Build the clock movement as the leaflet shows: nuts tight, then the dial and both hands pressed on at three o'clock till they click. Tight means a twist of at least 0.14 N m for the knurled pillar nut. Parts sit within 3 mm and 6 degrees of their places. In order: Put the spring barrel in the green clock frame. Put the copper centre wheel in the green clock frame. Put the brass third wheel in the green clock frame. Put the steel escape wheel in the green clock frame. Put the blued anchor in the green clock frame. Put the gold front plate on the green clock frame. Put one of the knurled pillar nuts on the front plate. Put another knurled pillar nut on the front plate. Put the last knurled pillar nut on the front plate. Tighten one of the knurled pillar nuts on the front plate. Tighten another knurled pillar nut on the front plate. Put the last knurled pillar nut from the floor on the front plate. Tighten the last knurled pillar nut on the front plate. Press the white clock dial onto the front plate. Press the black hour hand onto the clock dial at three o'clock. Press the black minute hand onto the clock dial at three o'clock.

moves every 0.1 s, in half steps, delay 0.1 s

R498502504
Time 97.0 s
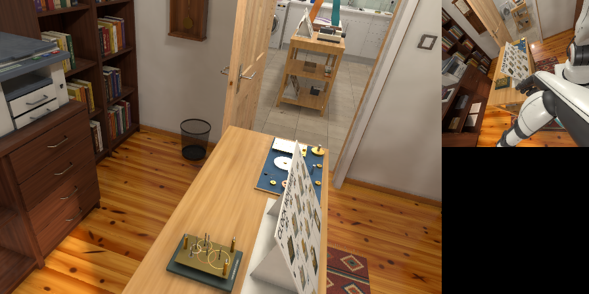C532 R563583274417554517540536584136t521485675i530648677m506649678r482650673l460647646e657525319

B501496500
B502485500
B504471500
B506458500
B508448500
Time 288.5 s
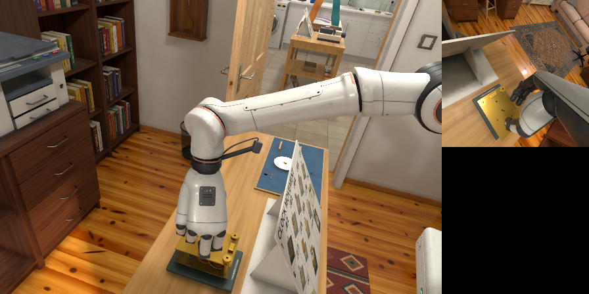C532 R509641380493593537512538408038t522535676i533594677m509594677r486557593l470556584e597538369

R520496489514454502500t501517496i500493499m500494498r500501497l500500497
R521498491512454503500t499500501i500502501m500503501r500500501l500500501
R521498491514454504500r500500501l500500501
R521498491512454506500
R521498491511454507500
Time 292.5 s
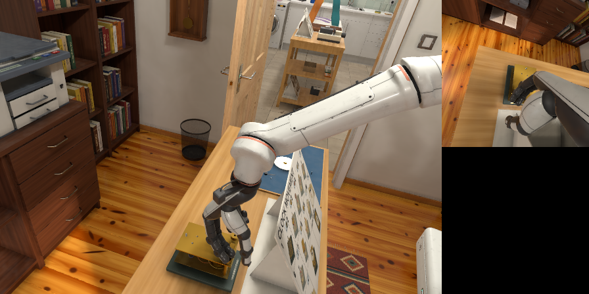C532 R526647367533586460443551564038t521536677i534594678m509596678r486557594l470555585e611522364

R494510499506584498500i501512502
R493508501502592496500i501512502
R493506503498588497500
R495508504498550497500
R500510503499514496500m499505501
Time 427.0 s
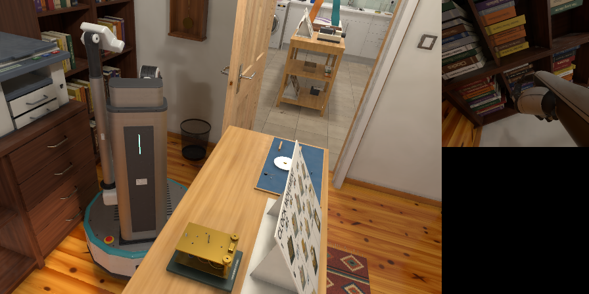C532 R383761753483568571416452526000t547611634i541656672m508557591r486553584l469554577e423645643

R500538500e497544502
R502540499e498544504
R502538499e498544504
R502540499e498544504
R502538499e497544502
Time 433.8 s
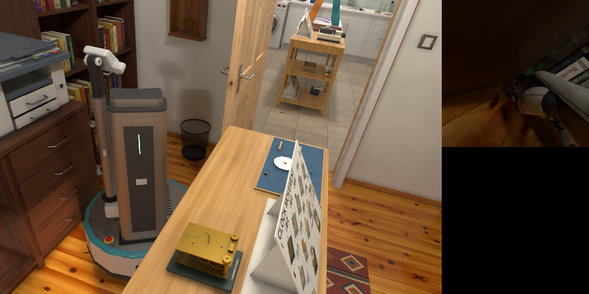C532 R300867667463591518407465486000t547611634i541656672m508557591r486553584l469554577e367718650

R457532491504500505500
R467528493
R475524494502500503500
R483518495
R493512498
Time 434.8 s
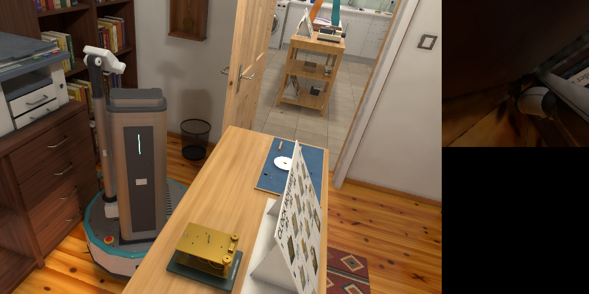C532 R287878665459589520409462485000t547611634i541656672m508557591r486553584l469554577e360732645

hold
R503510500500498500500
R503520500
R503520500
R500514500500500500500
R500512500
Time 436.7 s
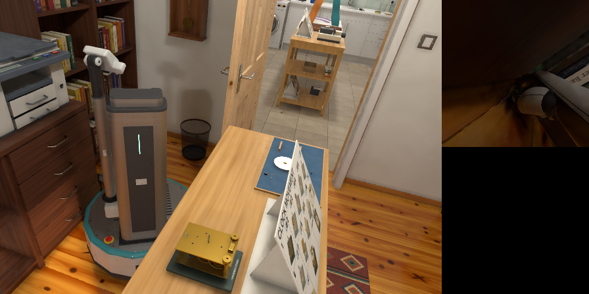C532 R290883666459589519409462484000t547611634i541657672m508557591r486553584l469554577e362737646

R520500502i500499500
R521500504
R522498505
R522498505
R521500504
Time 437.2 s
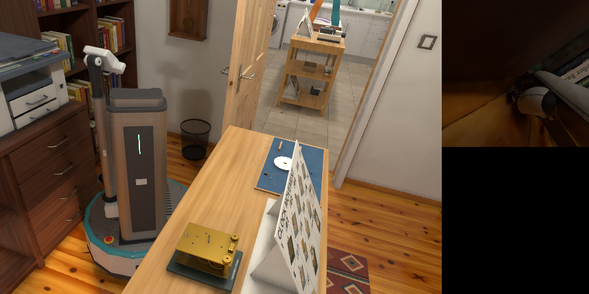C532 R296883667459589519409462484000t547611634i541656672m508557591r486553584l469554577e364737648

R518500503
R517500502
hold
R503498500
hold
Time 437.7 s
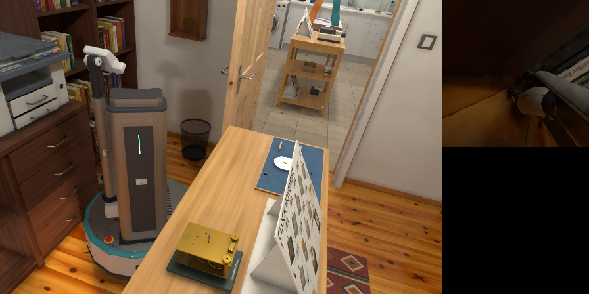C532 R300884667459589519409462484000t547611634i541656672m508557591r486553584l469554577e367736650

hold
R500500500
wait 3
R499492498498502501500
R499484498
R500474503
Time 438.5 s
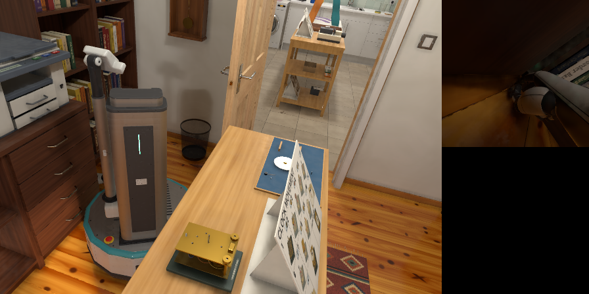C532 R300883667459589519409462485000t547611634i541656672m508557591r486553584l469554577e367736651

R506470508
R510472513
R513478513
hold
R501496502
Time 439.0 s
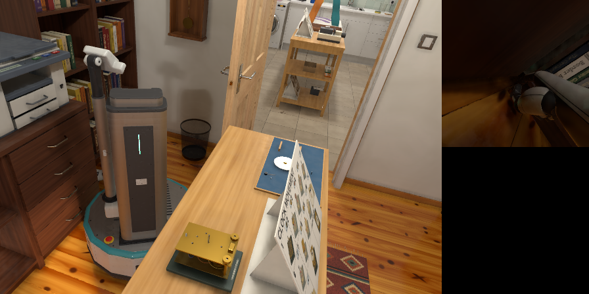C532 R301876670459589519409462485000t547611634i541656672m508557591r486553584l469554577e369729652

hold
hold
hold
R491508492503500500500
R482518484
R483524485
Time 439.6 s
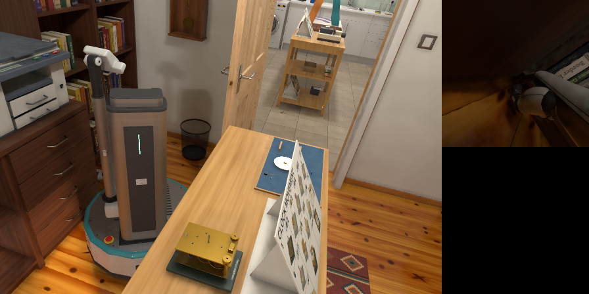C532 R300877669459589520409462484000t547611634i541656672m508557591r486553584l469554577e368729652

R492522493
R498520497
R499516498
R500512500
R501506502
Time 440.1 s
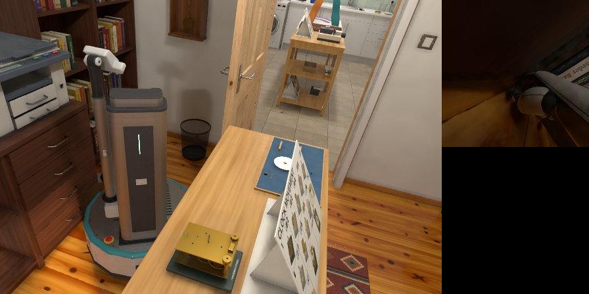C532 R298883667459589520409462484000t547611634i541656672m508557591r486553584l469554577e366735650

R505502503
R508500507
R509500508
R510500510
R513498513
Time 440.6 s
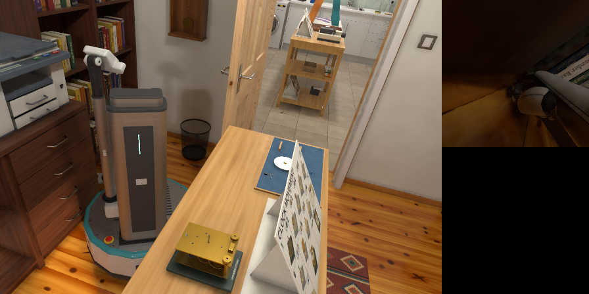C532 R300883669459589520409462484000t547611634i541656672m508557591r486553584l469554577e367737651

R513498513
R513498513
R513500513
R508500514
R503500513
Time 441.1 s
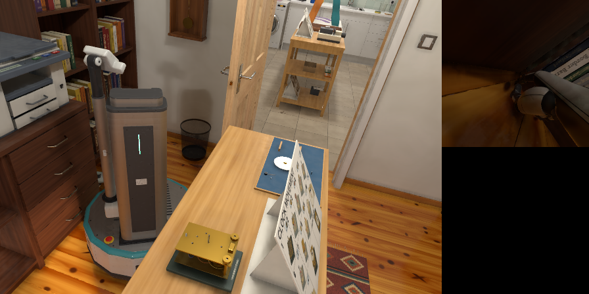C532 R303883673459589520409462484000t547611634i541656672m508557591r486553584l469554577e371737653

R498498514
R496498514
R497498510
hold
hold
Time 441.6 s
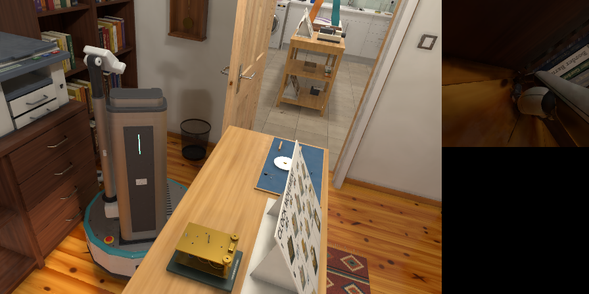C532 R303883676459589520409462484000t547611634i541656672m508557591r486553584l469554577e372737654

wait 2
R504500499500498500500
R512500498
R518500501
R520498499
R520498499
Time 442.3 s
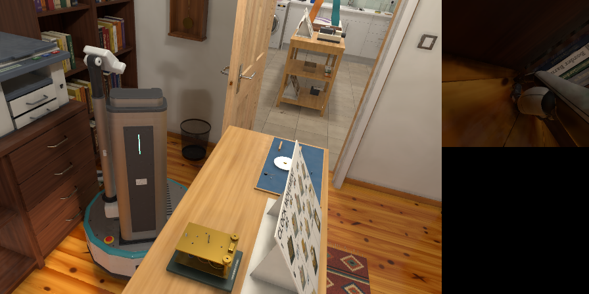C532 R306883676459589520409462484000t547611634i541656672m508557591r486553584l469554577e373737655

R518500501
R511500501
hold
hold
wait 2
R507498499
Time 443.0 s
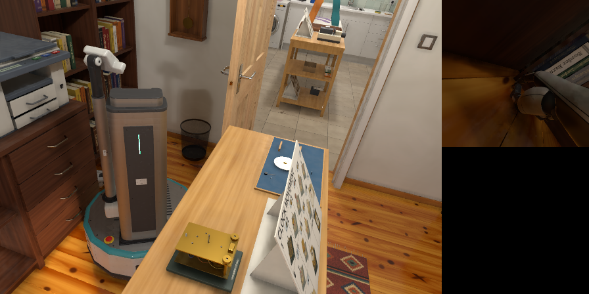C532 R309883676459589520409462484000t547611634i541656672m508557591r486553584l469554577e375737656

R516498498499500498500
R522500498
R523500500
R526500500
R527500499
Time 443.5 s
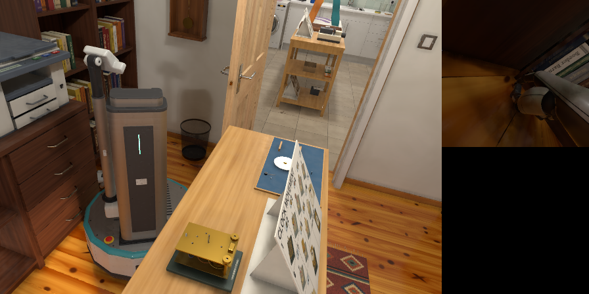C532 R314883675460589519409462484000t547611634i541656672m508557591r486553584l469554577e378736658

R526500500
R521498501
R510492500
R500484500
R496476501
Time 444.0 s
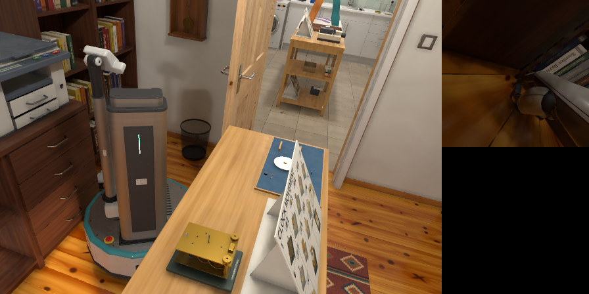C532 R319882675460589519409462484000t547611634i541656672m508557591r486553584l469554577e381735660

R497470500
R501466502
R501464502
R499456496503500490500
R494446487504498479500
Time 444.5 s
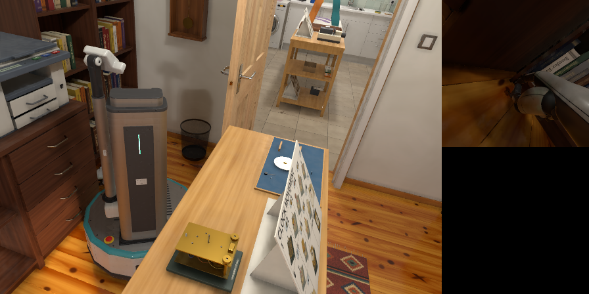C532 R319873675461590520408463484000t547611634i541656672m508557591r486553584l469554577e381726660

R490440478505496468500
R489442473507494461500
R493456475508496465500
R495472481506498475500
R497486487502498486500
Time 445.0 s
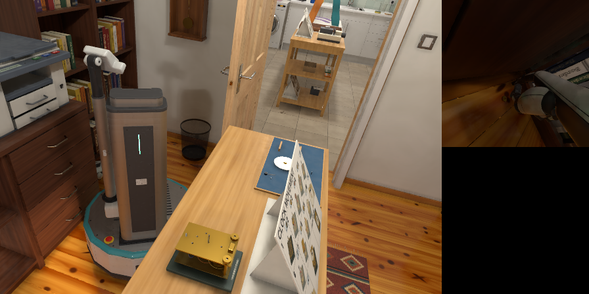C532 R318860670487596524402492480000t547611634i541656672m508557591r486553584l469554577e372701649

hold
hold
hold
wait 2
R512492511501502502500
R524484524504502502500
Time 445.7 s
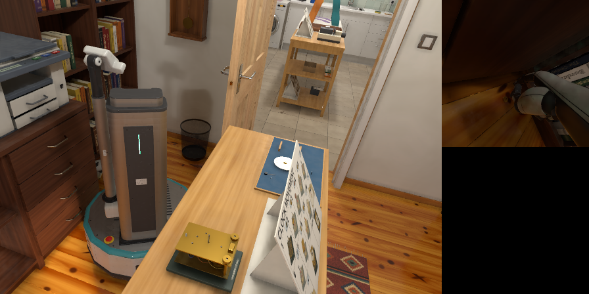C532 R318859669491597524402496479000t547611634i541656672m508557591r486553584l469554577e371697646

R541474539504504502500
R554466549504506502500
R560460559505508503500
R564460561507508502500
R566460563507508502500
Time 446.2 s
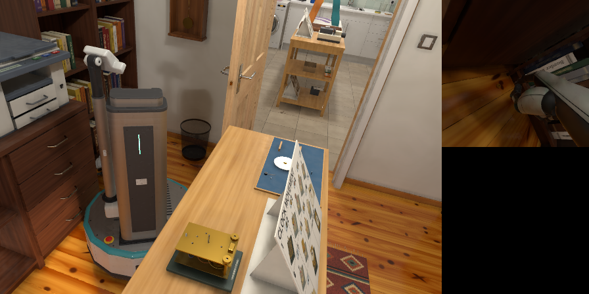C532 R332850682489595529401494484000t547611634i541656672m508557591r486553584l469554577e382691650

R566460563506508501500
R566462563506508501500
R566462563506508501500
R564460561507508502500
R564460561507508502500
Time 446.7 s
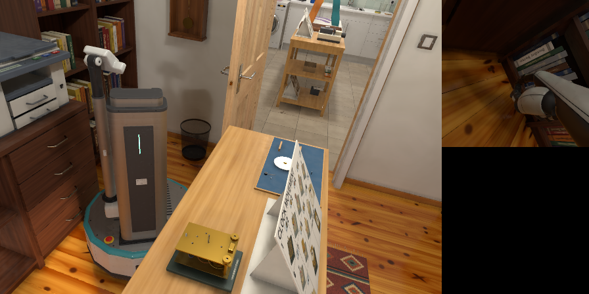C532 R350839699489593535401492491000t547611634i541656672m508557591r486553584l469554577e398684653

R566462563507508499500
R566462563507508499500
R563464560506508501500
R559470555506508501500
R546480542506506501500
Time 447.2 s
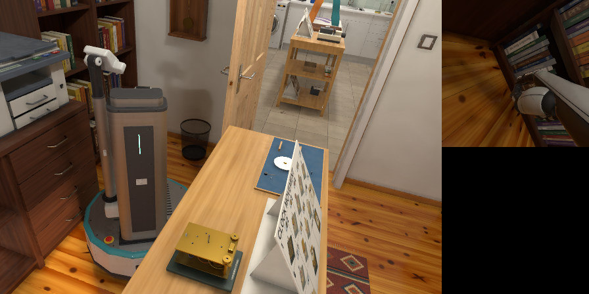C532 R367829716490590542400491497000t547611634i541656672m508557591r486553584l469554577e411679652

R532488531504504499500
R515494516
hold
hold
hold
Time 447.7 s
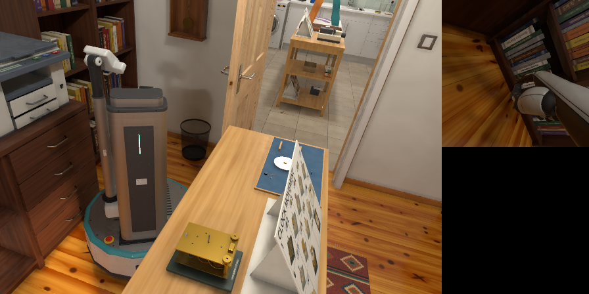C532 R373827722491590544400491499000t547611634i541656672m508557591r486553584l469554577e416678652

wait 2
R502502499
R503502498502498499500
R503504495503492495500
R505506491504488492500
R507508489505486491500
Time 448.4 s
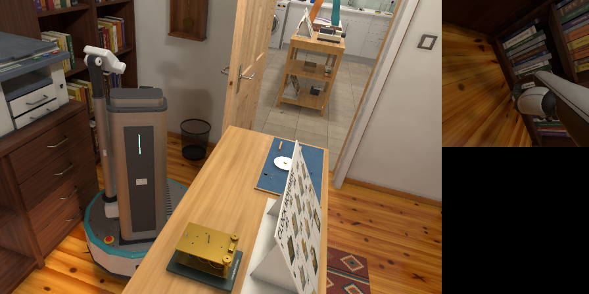C532 R374827721492589545400493497000t547611634i541656672m508557591r486553584l469554577e416678652

R510510487506482488500
R512512486509476485500
R514512486509472483500
R518514483509470480500
R519514485511468478500
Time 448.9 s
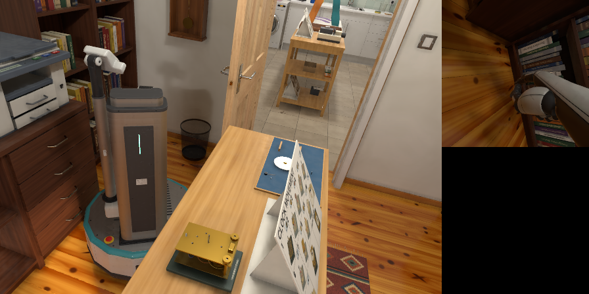C532 R376830718494587549403507476000t547611634i541656672m508557591r486553584l469554577e415678652

R523514484513462477500
R526512487516458475500
R528512490517456473500
R529512492517452473500
R532510495518448471500
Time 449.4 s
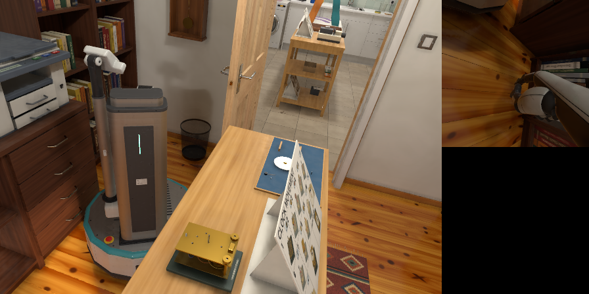C532 R383833715492580559423533446000t547611634i541656672m508557591r486553584l469554577e415677651

R531508501519446469500
R531506506520444471500
R530502509522440470500
R528498513523436468500
R522496518523434468500
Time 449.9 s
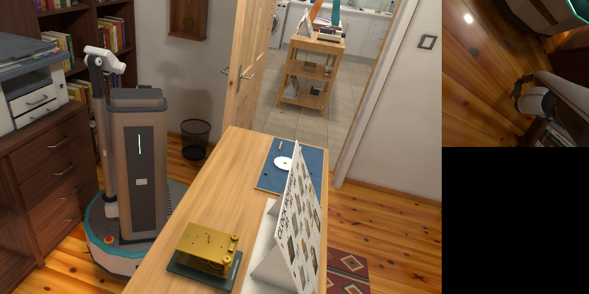C532 R391835716478571566472561425000t547611634i541656672m508557591r486553584l469554577e414676651

R519494521523434468500
R514490524523430468500
R508488527525430470500
R504486527525428470500
R498484527525426470500
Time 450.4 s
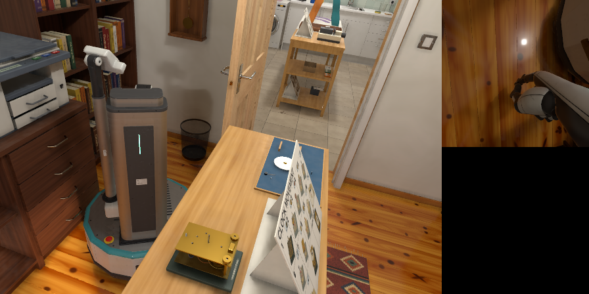C532 R394832721453566559539575446000t547611634i541656672m508557591r486553584l469554577e413674649

R491482527525424470500
R483482524526424472500
R479482522524426473500
R477482516523426474500
R473480514524424476500
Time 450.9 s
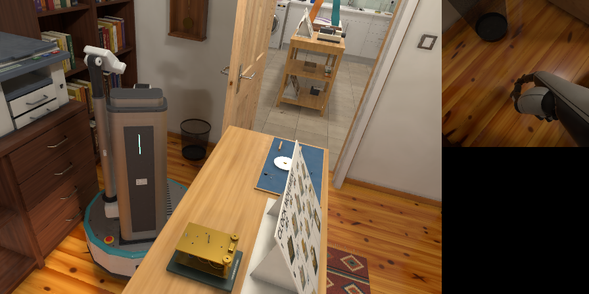C532 R389828727437571533577564508000t547611634i541656672m508557591r486553584l469554577e411673648

R472480510523426477500
R471480508523426477500
R470482504521428478500
R466484496521428478500
R467486491519432479500
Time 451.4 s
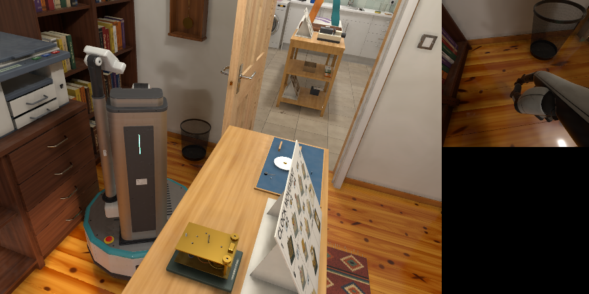C532 R381824727443582503558538572000t547611634i541656672m508557591r486553584l469554577e410672647

R469488487519434482500
R469490484518436483500
R472494481516438485500
R475496479514440486500
R478496476514446489500
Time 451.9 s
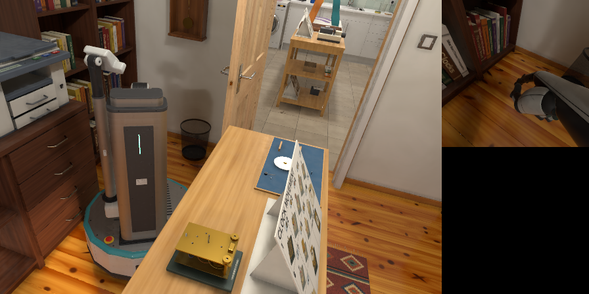C532 R373822723463592487507516598000t547611634i541656672m508557591r486553584l469554577e409671646

R481496477514450489500
R484498477513454490500
R487500477511458491500
R490500478509460493500
R491500479508464494500
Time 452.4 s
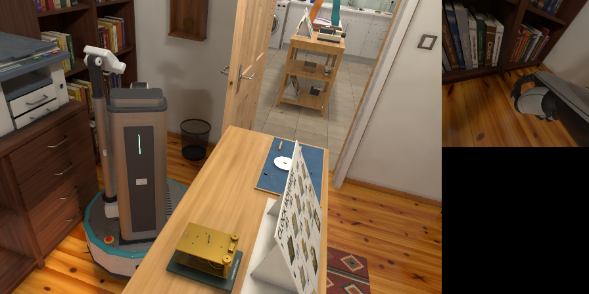C532 R368821717482597486461506592000t547611634i541656672m508557591r486553584l469554577e408670645

R493500482506470495500
R493500485505474496500
R494500487503480498500
R497500490503484498500
R499500493503488498500
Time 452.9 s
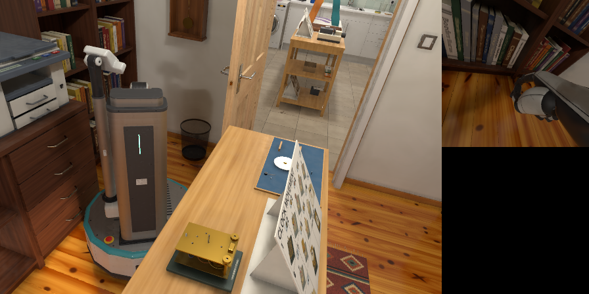C532 R367821712491599488437504577000t547611634i541656672m508557591r486553584l469554577e408669644

R501500494502492499500
hold
hold
hold
Rt500496506i498500501
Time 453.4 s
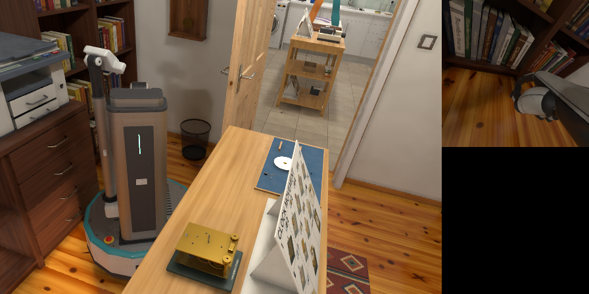C532 R367821711494599489432503573000t547611634i541656672m508557591r486553584l469554577e408669644

Rt497471528i492498502m500501503r500500501
Rt489432543i487495503m501502507r500501504l501500502
Rt481397536i488493503m501502510l501501504
Rt481408516i489494502m501504511r500503508
Rt484437498i493497501r500502506l501500503
Rt492471494l501500502
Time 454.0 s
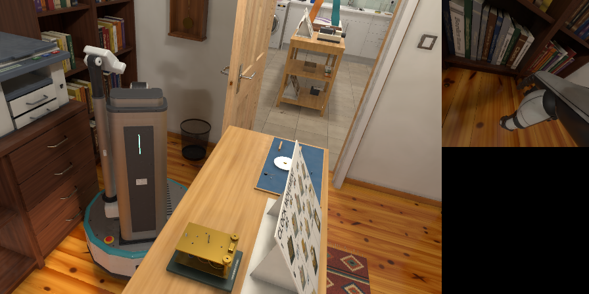C532 R367821711494599489432504573070t530513681i526650676m509559601r486555588l469554581e408669644

Rr500501502l501500502
Rt499496499
Rr500501501l500501502
hold
hold
